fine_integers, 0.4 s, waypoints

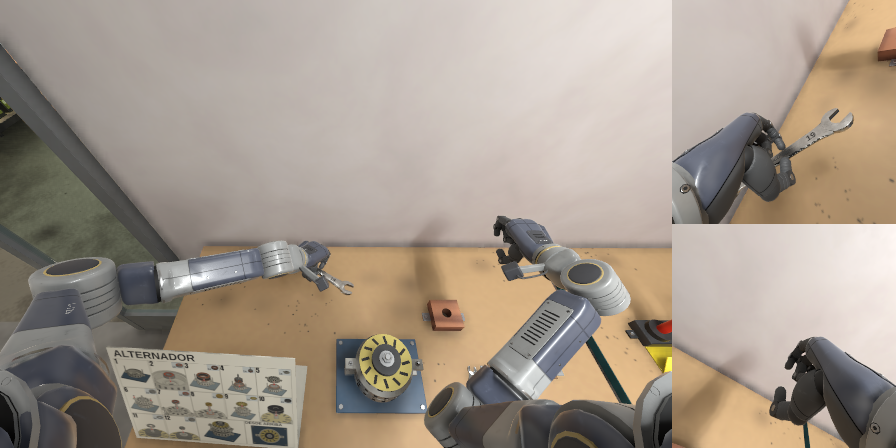R 494 -391 306, 40 1 -91, 91 -1 40, 17, tips 17 24 107, 17 69 108, 6 43 74, -10 40 66, -21 39 60. L 502 53 158, 3 1 -100, -83 56 -2, 6, tips 17 -32 106, 18 -61 110, 6 -45 63, -10 -44 56, -22 -42 51. Base. Head 0 50. Camera 111 0 837, 64 0 -77, 0 -100 0
49410,-39085,30591,20001,19892,4279,1666,1742,2448,10664,1734,6905,10787,647,4323,7411,-969,4005,6624,-2096,3866,5989,50157,5269,15797,-14520,27523,-78,569,1735,-3229,10621,1766,-6094,10978,643,-4502,6287,-990,-4350,5608,-2184,-4184,5124,0,0,0,13,8715

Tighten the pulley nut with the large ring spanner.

49405,-39093,30589,19989,19884,4274,1699,1735,2444,10657,1775,6902,10774,649,4323,7367,-970,4028,6561,-2071,3859,5994,50185,8665,15671,-18486,24990,-53,0,1671,-3587,10415,1907,-5206,10394,641,-4504,6278,-1008,-4286,5665,-2146,-4185,5126,8,3,0,9,8710
